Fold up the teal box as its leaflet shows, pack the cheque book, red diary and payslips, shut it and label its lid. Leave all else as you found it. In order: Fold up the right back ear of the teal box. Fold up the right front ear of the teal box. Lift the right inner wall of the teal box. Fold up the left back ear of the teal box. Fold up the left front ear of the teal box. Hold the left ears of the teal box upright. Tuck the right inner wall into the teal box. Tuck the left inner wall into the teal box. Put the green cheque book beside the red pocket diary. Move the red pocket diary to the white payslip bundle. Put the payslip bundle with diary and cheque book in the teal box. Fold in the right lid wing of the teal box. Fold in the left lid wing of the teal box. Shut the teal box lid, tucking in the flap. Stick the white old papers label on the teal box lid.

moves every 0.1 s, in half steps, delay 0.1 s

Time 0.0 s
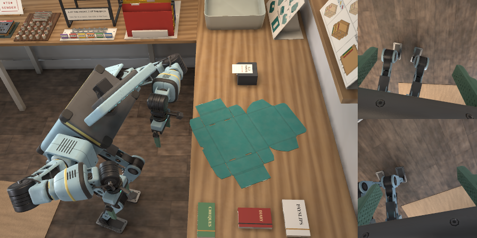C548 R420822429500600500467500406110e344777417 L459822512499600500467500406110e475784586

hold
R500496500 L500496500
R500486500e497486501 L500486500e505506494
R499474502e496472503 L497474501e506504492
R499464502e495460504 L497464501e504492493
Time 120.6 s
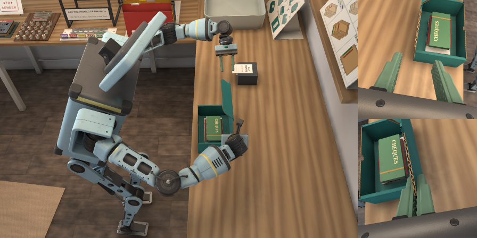C548 R539830516505564576600501493002e468803439 L540817608498564423400504506045e464793664

L504548450500500504500
L496548446
L496546446500500500500e506518489
L499530463
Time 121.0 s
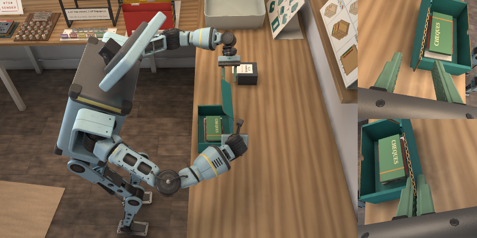C548 R539830516505564576600501493002e468804439 L541827597495564423400499506045e469798658

hold
hold
L499498502500500500460
L500500500500500500460
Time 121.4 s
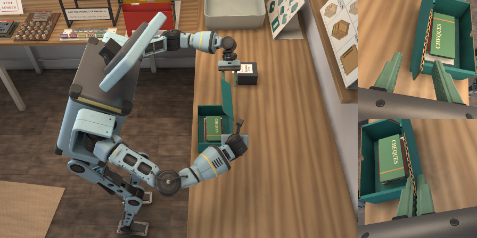C548 R539830516505564576600501493002e468804439 L541830594495564423400499506045e469799657

L500500500500500500460
L500500500500500500471
hold
hold
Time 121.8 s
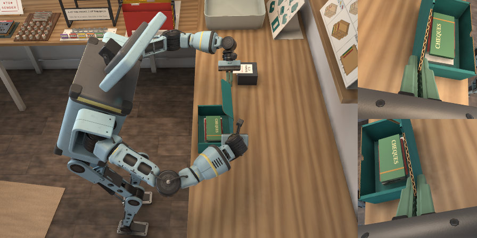C548 R539830516505564576600501493002e468804439 L541830594495564423400499506003e469799657

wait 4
L502500501
hold
hold
R495500502500514500500 L497500501501484498500
R490500502500530500500 L492498503501470498500
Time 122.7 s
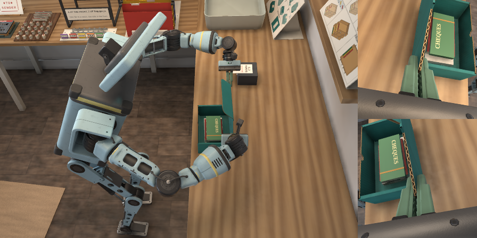C548 R539830516505564576600501493002e468804439 L541830594494564423400499506002e470799657

R485500503500536500500 L487498500501464498500
R485500503499536502500 L487498500500462500500
R487500504499536502500e479490467 L488498498500462500500
R487500504499536502500e483486473 L488496496500464500500
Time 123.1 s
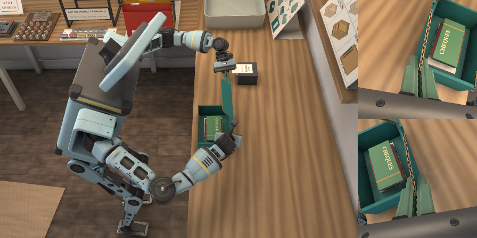C548 R536830517523564573595500469002e462805431 L539830594514564425402499481002e460799666

R487500504499536502500e486490479 L487496495501464498500
R487502507499536502500e491494486 L487496495501464498500
R487504507499536502500 L488500494500464500500
R489500508498536504500 L490496493500464500500
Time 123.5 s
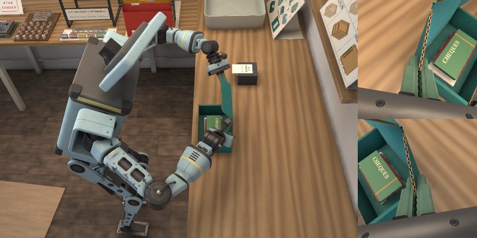C548 R534830518542564564583500445002e459803426 L536830593534565431410499456002e452796673

R490502511498536504500 L489496492500464500500
R490502511499536502500 L489498490500464500500
R492502511499534502500 L490498488498466499500e496494503
R494502512498534504500 L490498488498466499500
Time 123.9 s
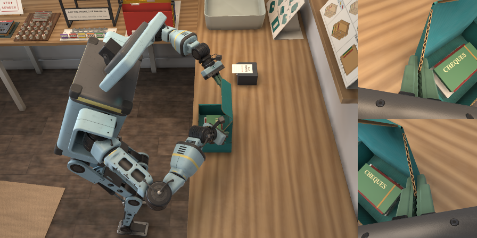C548 R531830519558564550565500424002e459806427 L534830592551565444426500433002e449794676

R494502512498536504500 L493498487500466500500
R494502512499536502500 L494500486498464499500
R494502515499534502500e525512542 L494500486498464499500
R496502516499534502500 L495498488500466500500
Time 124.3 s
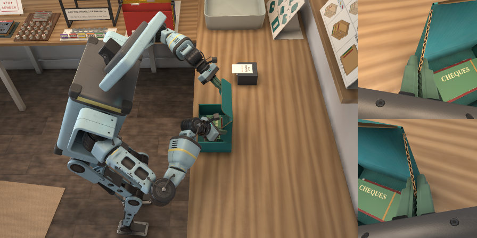C548 R530830522570564532542500409002e462810434 L532830590565565460447500415002e450796674

R497502514499536502500 L496498487500466500500
R497502514499536502500 L498500486498464499500e535522467
R497504514500534500500 L497502485498464499500
R494504515499534497500 L494500486497464496500
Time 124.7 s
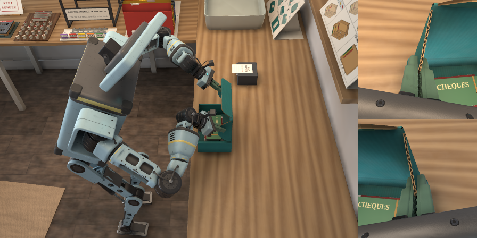C548 R529830524576564512516500401002e467813445 L531830587573565479472500404002e456802668

R494504515500536496500 L493502487498464495500
R493506514499534493500 L493504487497468492500
R486510510498520486500e505510530 L486508493497480485500
R479514505499506477500 L479512498497494476500
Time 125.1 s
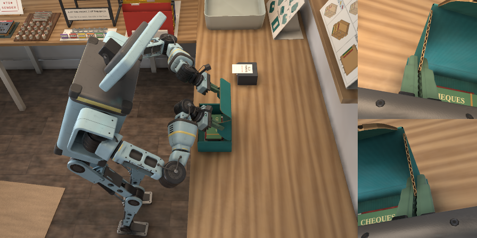C548 R528830527579561492489501401002e471816458 L530830585579561498498500400002e463808659

R473518504498500470500 L473514500498500470500
R471522503497500467500 L470518500498500465500e467528512
R471526503496498464500 L472522501499500463500e468530510
R474528502496498464500 L473524500499502463500e465532507
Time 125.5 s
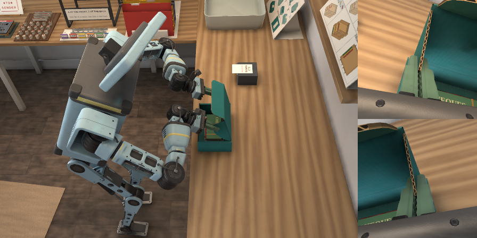C548 R523833528590542489486503401002e468820458 L525833585591542500501498400002e458815660

R477530501496500464500 L476524499498502465500
R477528501496500464500 L478524500499502463500
R478532502495500466500e486522509 L480528499498502465500
R483528502496500469520e492518511 L483524498498500470500
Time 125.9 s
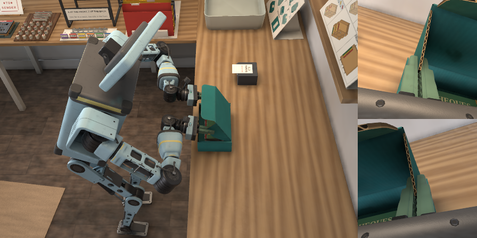C548 R518838528598516489488504401002e464826457 L520839585599515500500496400002e451822661

R492518503499500481500 L488514498500500482500
R497510501
R500502500498500499500 L502498501501500498500
hold
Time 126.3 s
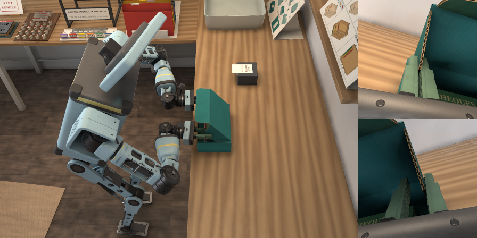C548 R516842529599501489489505401022e463828459 L517842585600502499499495400002e448826660

hold
R493500501
R454500505e471534503
R417498504e440564498
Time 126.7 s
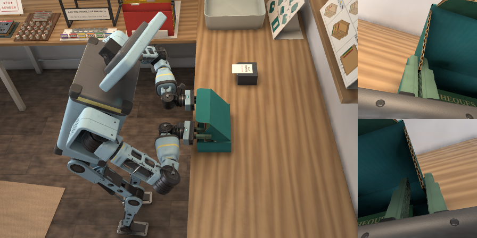C548 R515842529599501489489504401022e463828459 L517842585600502499499495400002e448826660

R416494474e424564472
R443486441500500500538e421546439
R475478426493496505500e433518417
R500472430484490510500e459486413
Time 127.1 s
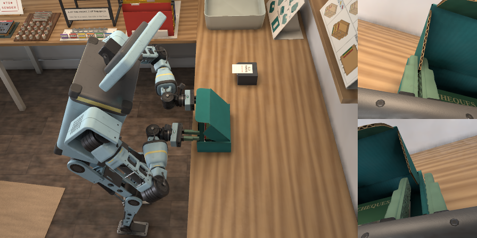C548 R500841524599502489489504401026e448840452 L517842585600502499499495400002e448826660

R512472455479486514500e492464428
R517474480476482517500 L500500500
R519474494475480518500
R518476496474482520500
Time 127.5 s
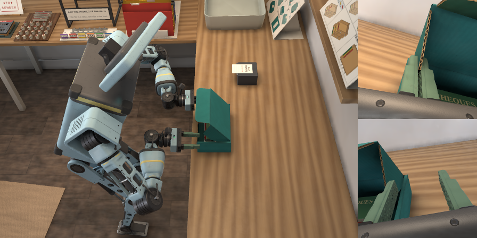C548 R501835513599511498500489401060e445834437 L517842585600502499499495400002e448826660

R518478496474482520500
R518476496474480520500
R516476495474480520500e527442474
R516476495476482519500e528440476
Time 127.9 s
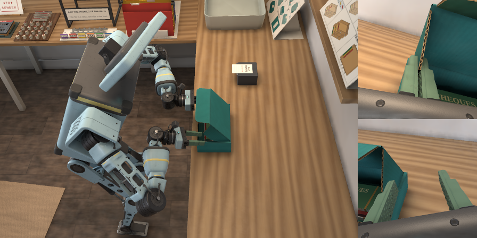C548 R505830513596527509517471406060e450824431 L517842585600502499499495400002e448826660

R516478495476482519500
R516478495474480520500
R515478497474480520500
R514480498474482520500
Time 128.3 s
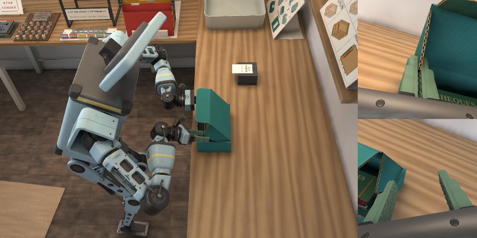C548 R509824512589542516535458416060e455812427 L517842585600502499499495400002e448826660

R513482500474482520500
R513482505474480520500
R511482508475480521500
R510484512475482521500
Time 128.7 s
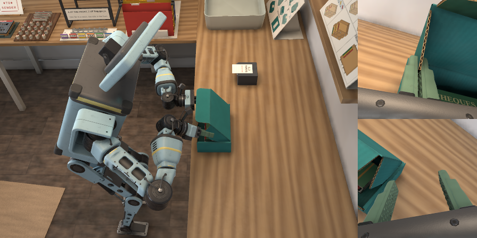C548 R512820512579558518553450432060e460801426 L517842585600502499499495400002e448826660

R509484514474482520500
R508486515474480520500
R506488519474480520500
R505488521474482520500e532452537
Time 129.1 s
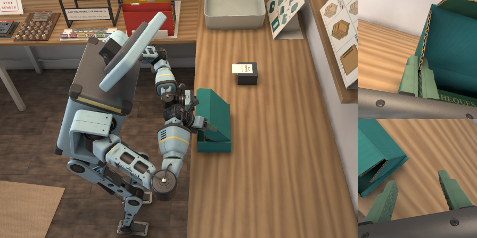C548 R514817515566573516569448450060e466792431 L517842585600502499499495400002e448826660

R505488521474482520500e531444541
R506488523474482520500e529450544
R504490531474480520500
R500492543475482518500
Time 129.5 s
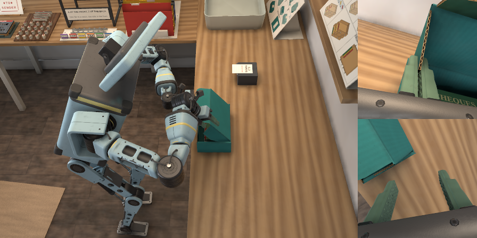C548 R515814520553585509583452471060e473781440 L517842585600502499499495400002e448826660

R494498564477484517500
R488506584481486515500
R481518587486490510500
R481530576493494505500
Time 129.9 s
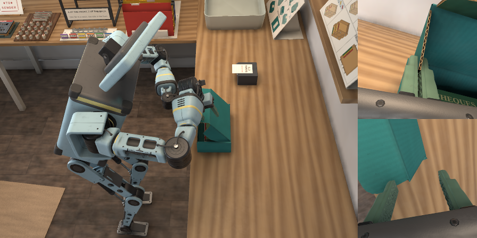C548 R514814533540592500591460490060e480776458 L517842585600502499499495400002e448826660

R486544544496496503500
R492550516
R495536502
hold
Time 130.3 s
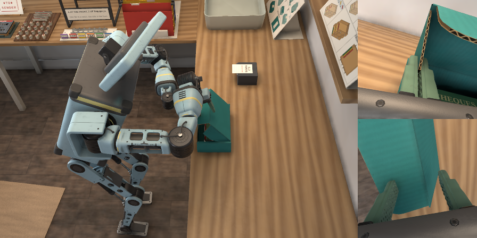C548 R511822544537593497593463495059e482780469 L517842585600502499499495400002e448826660

hold
hold
L500498500501500498520
hold
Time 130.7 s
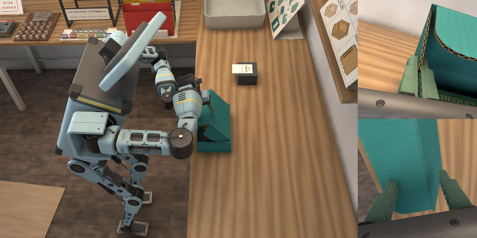C548 R510823544537593497593463495060e482781469 L517842585600502499499496400003e448826660

hold
hold
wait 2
L498500499
L467500499
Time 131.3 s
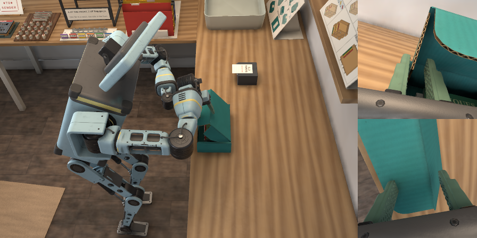C548 R510824544537593497593463495060e482781469 L517842585600501499499496400022e448826660

L423498500e475510509
Re501492498 L416494526e464492531
L443488558500500500540e456462554
L480484577499500506540e461432566
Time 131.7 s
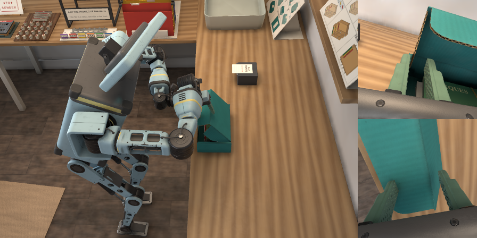C548 R510824544537593498593463495060e482780469 L505842587600501499499496400022e443826663

L512482581500500518540
L532484564501502528540
L538486540503502533500
L538488527503500538500
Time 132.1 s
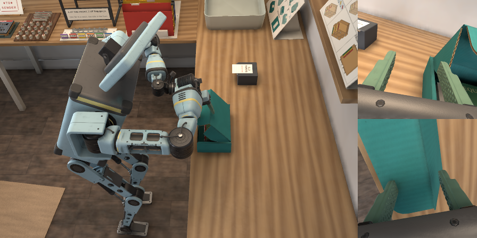C548 R510823544537593497593463495060e482780469 L505838603599513499499496400069e436810677

L538490522502500539500
L536490521502502539500
L535490520502502539500
L535490520502502539500
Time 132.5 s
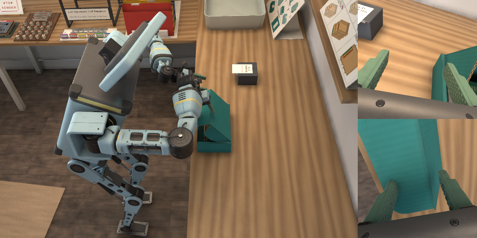C548 R510823544537593498593463495060e482780469 L513836608592540498499498400080e436798680

L535492519502502539500
L536492517502500539500
L535494511500500538500
L535494507500502538500e543484482
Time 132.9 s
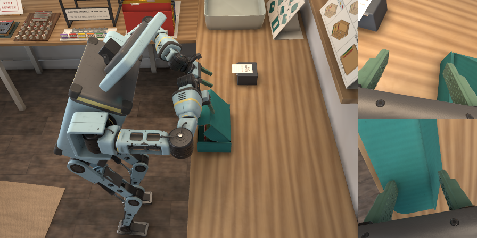C548 R510823544537593497593463495060e482780469 L521833612577564498498499400080e440792680

L536496505502502539500
L537496499502500539500
L538498493502500539500
L537498490502502539500
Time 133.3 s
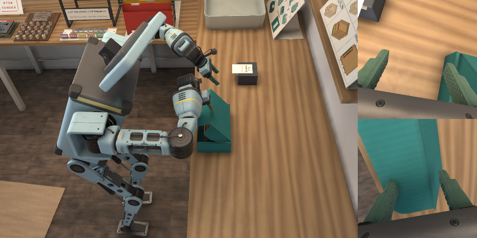C548 R510823544537593497593463495060e482780469 L529832613555583498497500400080e451790675

L537498485502502539500
L538498484503500538500
L540498480503500538500
L537502472501500537500
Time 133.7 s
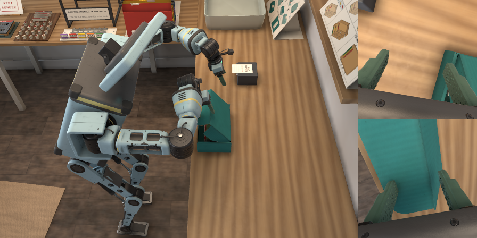C548 R510823544537593497593463495060e482780469 L537831610529596499496500400080e466790664

L536504462500502538500
L531510441502502535500
L527514417502500530500e563488388
L520526402501500523500
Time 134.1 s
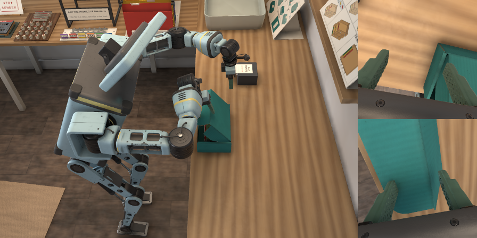C548 R510823544537593497593463495060e482780469 L544831601502600499494500400080e480788645

L512534398502500517500
L505554408502500510500
L501572420502500505500
L497586437
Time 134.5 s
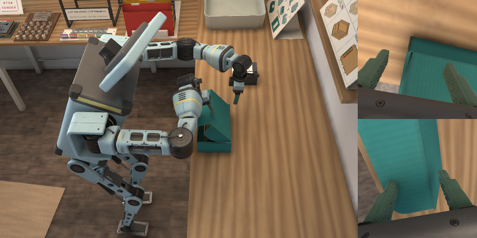C548 R510823544537593498593463494060e482780469 L547839580487599501494500400080e489789622

L492586451
L484572469498500499500
L477548488e494522511
L482522500
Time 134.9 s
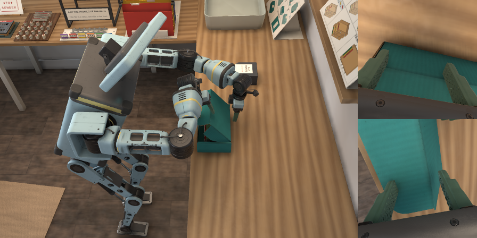C548 R510823544537593498593463494060e482780469 L545856569486599501494500400080e489798612

L493506501
hold
hold
R496516500
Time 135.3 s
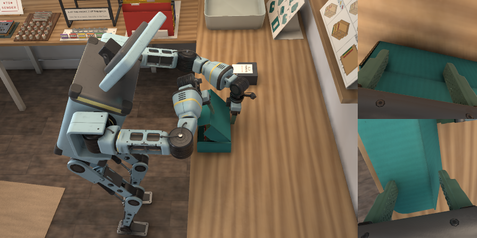C548 R510823544537593498593463495060e482780469 L543859569487599501494500400080e488799615

R491530500
R488536501
R488536501
R497540501
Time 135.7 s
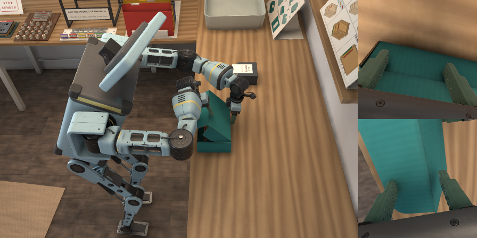C548 R509828544537593497593463494060e482782468 L543859569487599501494500400080e488799615

R507544499
R516542499
R519536499
R516532499
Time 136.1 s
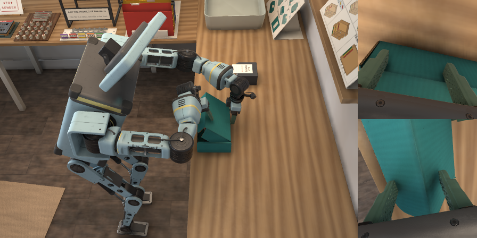C548 R509836544537593497593463494060e482787468 L543859569487599501494500400080e488799615

R514530498
R507532499
R500536500501500498497
R494540499500500500508
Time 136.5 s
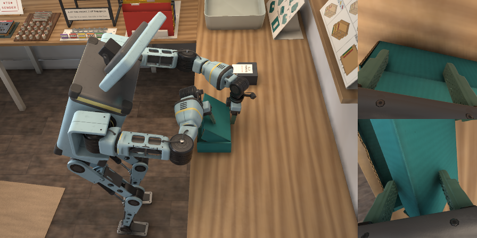C548 R511842544537593497593463494061e481790469 L543859569487599501494500400080e488799615

R491540500
R494528499
R498516499
hold
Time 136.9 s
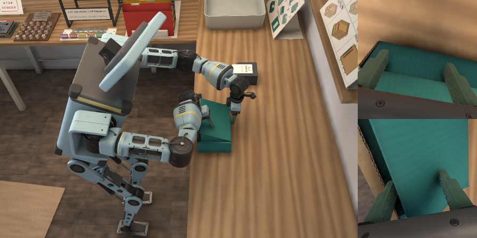C548 R510848544538592497592462494061e481794469 L543859569487599501494500400080e488799615

hold
hold
hold
R491514500501500507515
R481524501502500514524
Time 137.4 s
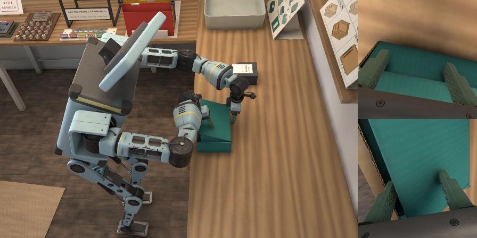C548 R510849544538592497592462494060e481794469 L543859569487599501494500400080e488799615

R481524501501500519500
R484520501501500519500
R487518500500500518500e499504502
R491516500501500516500
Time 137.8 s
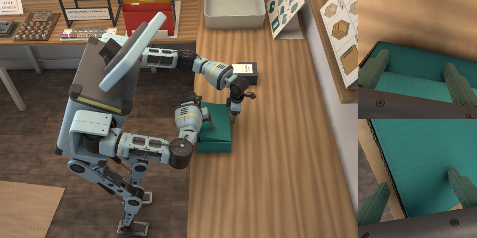C548 R507852544528596498596472494085e480797468 L543859569487599501494500400080e488799615

R493514501502500514500
R496512500501500512500 L500502500
R496512500500500509500
R497512501
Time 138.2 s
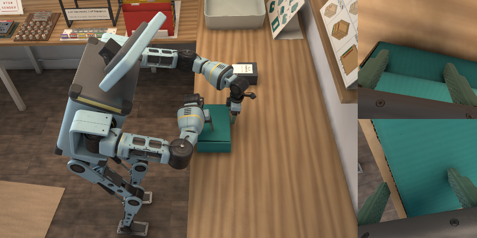C548 R506855544519598499598481494085e480797469 L543859569486599501494500400080e488799615

hold
R497506501
hold
hold
R503458499 L499454502
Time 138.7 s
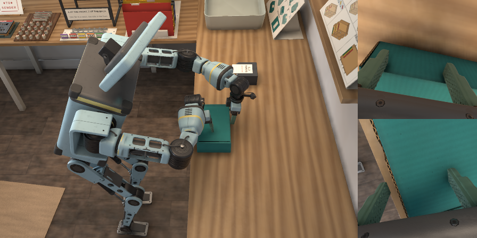C548 R506856544518598499598482494085e480798469 L542859569487599501494500400080e488799615

R507416499499502502460 L499414511502504496460
R515410501503516499460 L495414531507514490460
R518440500506528501460 L487444554512522486460
R523468499507534499472 L486466565514528482471
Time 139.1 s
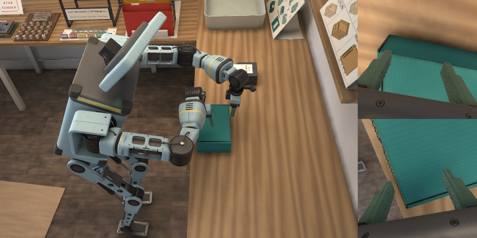C548 R507843544518598499598482489063e481792469 L542846572490599504489503401065e489794620

R524486497507538499500e502490501 L488478566513528480500
R522496498507538499500 L489484564513528480500
R522496498507538499500 L489484564515528481500e473482569
R521498499507538499500 L489486564515528481500
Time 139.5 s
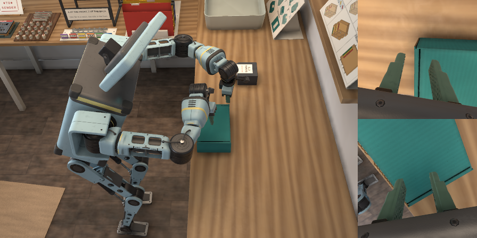C548 R512838543518598499591483462035e481790469 L539840586507599513470515406036e484791636

R521498499508538497500 L489486564515528481500
R522498498508536497500 L489486564515528481500
R522498498507536499500 L490488562515528481500
R522498498507538499500 L493490562515528481500
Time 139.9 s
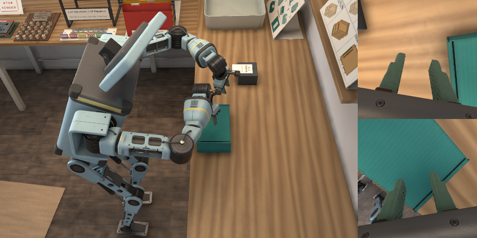C548 R516838543519598500577485438035e481791470 L537837600525595521455530416036e477788651

R521498499505538498500 L495492561514528482500
R522498498505536498500 L497494562514528482500
R522498498507536499500 L499494563515528481500
R522496498508536497500 L500496561513528480500
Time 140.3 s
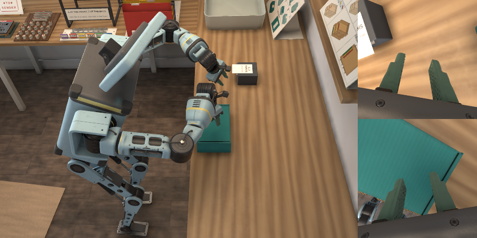C548 R521837542519598499556488418035e481792472 L536836613543588523444545431036e467787663

R522498498508538497500 L501498559513528480500e437490551
R522498498507538499500 L503502558515528481500
R522498498507536499500e501496507 L506502557515528481500
R522498498507536499500 L506506557515528481500
